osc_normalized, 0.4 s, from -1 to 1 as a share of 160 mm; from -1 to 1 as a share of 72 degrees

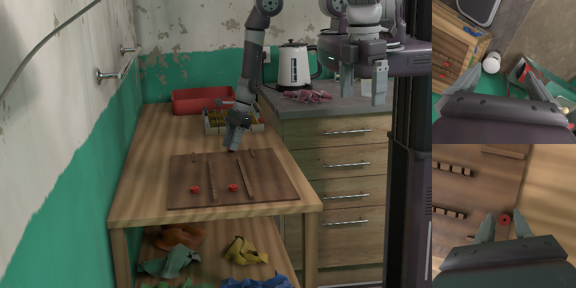R 438 -165 34, 36 15 -92, 39 -92 0, 41. L 186 434 317, -1 0 -100, -35 94 0, 94. Base. Camera 560 1507 571, -4 -95 -30, -100 6 -6

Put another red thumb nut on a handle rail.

[-0.002, 0.000, -0.038, 0.000, 0.000, 0.000, 0.13, 0.000, 0.000, 0.000, 0.000, 0.000, 0.000, -1.00, 0.000, 0.000, 0.000]
